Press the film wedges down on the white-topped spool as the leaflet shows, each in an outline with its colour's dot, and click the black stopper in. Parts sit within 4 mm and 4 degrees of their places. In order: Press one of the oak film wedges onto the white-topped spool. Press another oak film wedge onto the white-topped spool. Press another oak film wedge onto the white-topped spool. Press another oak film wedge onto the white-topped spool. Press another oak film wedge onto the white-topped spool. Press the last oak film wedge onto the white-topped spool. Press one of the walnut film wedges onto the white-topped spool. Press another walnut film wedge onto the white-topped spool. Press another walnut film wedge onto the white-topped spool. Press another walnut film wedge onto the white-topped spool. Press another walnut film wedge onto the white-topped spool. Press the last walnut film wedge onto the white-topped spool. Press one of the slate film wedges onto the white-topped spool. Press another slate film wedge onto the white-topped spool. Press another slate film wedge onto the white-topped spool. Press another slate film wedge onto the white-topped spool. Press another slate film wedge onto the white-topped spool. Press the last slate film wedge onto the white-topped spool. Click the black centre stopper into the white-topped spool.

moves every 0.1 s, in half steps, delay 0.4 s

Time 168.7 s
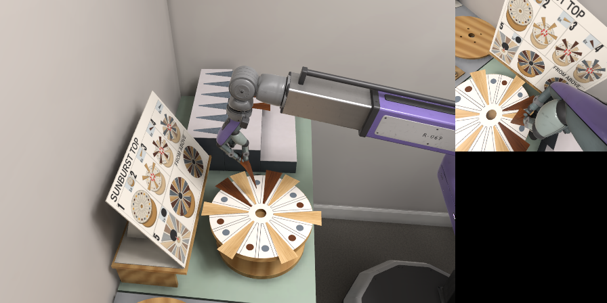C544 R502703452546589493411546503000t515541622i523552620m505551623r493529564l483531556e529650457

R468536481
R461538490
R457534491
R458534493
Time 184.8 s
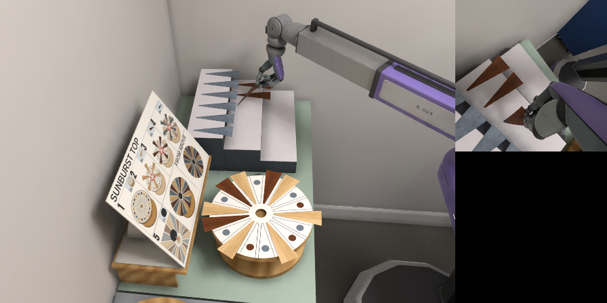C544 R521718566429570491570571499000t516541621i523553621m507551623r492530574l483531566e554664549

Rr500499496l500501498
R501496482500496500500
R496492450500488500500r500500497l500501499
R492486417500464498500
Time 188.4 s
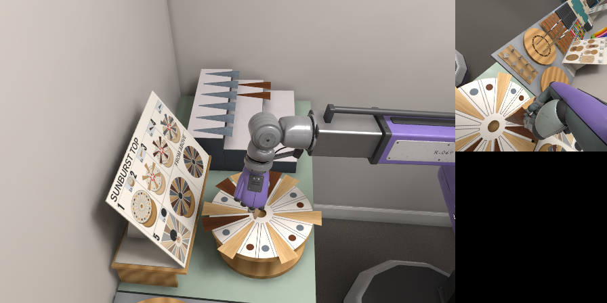C544 R509708419494589544481543411000t515541621i523553621m506551623r492529564l483531556e538655424

R495518478
R499510489
hold
hold
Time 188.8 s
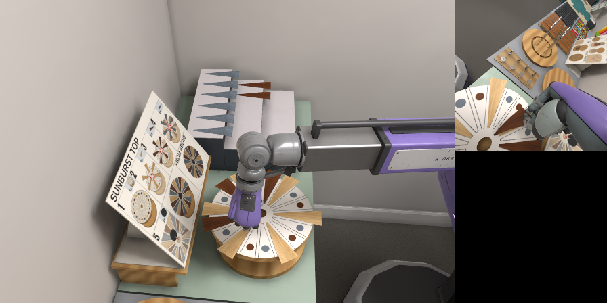C544 R506716411500590543484543411000t515541621i523553621m506551623r492529564l483531556e532661417

R502498500
hold
hold
hold
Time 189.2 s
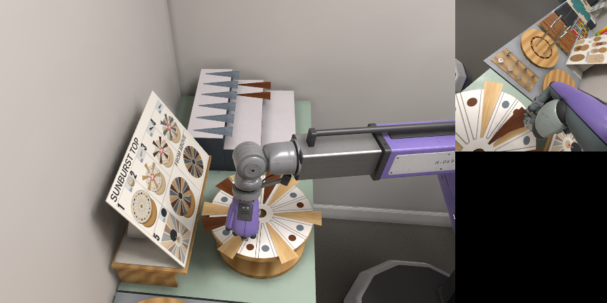C544 R505719407501590543484542411000t515541621i523553621m506551623r492529564l483531556e530663415

hold
hold
R503498505
hold
R503498505
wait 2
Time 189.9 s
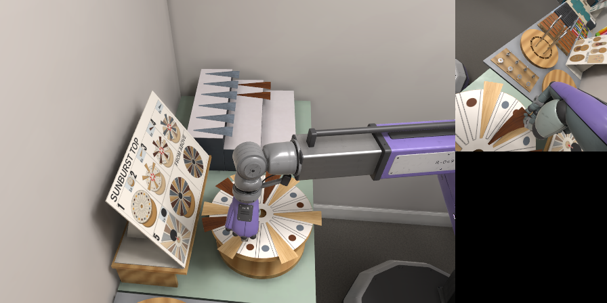C544 R505719407500591542484542411000t515541621i523553621m506551623r492529564l483531556e530664415

hold
R498508491501502502500
R493518480501506502500
R492524475501506502500
R495524480
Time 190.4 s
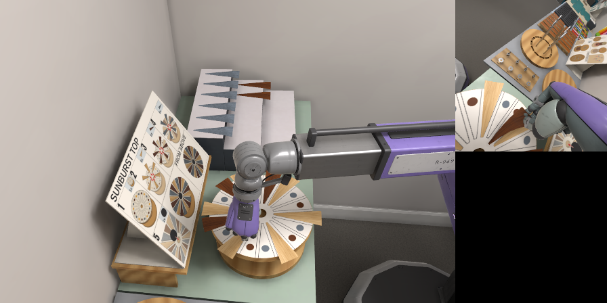C544 R505719408500591542484542411000t515541621i523553621m506551623r492529564l483531556e531664415

R498528485
R499530489
R498532491t499513495m500493497
R500534494
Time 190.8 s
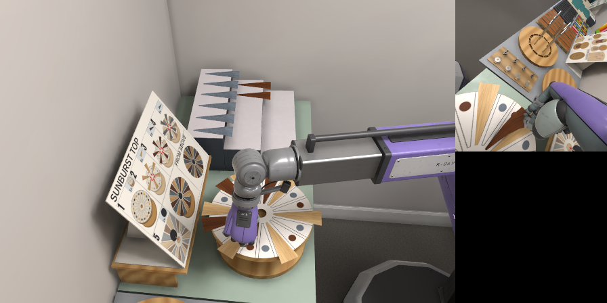C544 R504722404501590543481543412000t514541621i523553621m506551623r492529564l483531556e530666412

R500536492
R500532492t500510496i500496499m499494497r500500499
R501520496t500503499i500499500m499498499
Rt500499500i500501500m499500500r499500500
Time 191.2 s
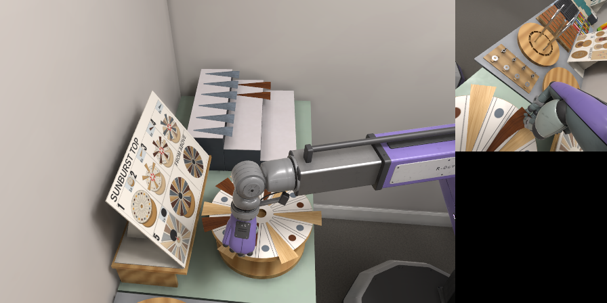C544 R503728401501590543481543412000t514541621i523553621m506551623r492529564l483531556e529672410

Rm500501500r499500500
Rt500499500i500501500m500501500r500500499
Rm500502500r500500499
Rt500497500i500503501m500504500
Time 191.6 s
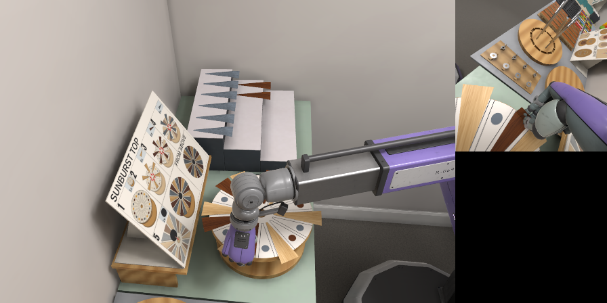C544 R502735400501590543481543412000t514541622i523553621m507551623r492529564l483531556e529677408

Rt500494500i500508502m500510500r500500503l500500504
Rt500491500i500513502m500516499l500500505
Rt501492500i500511501m499516498r500501509l500501510
Rt501496500i500508500m499507499r500501506l500501506
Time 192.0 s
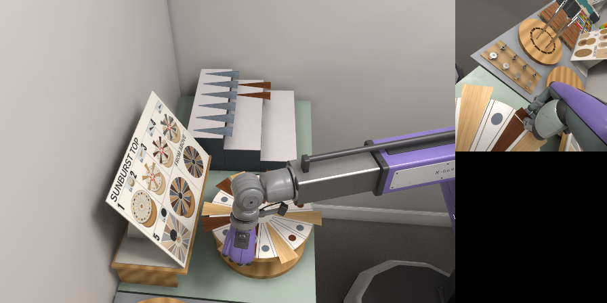C544 R502735400500590543481543412000t514539622i523554621m507553623r492529564l483531556e529677408

Rm500499500l501500506
R502500500i501501499m500496501r499501503l500500505
R502516500i501497500r499501503
R502530500r500501503
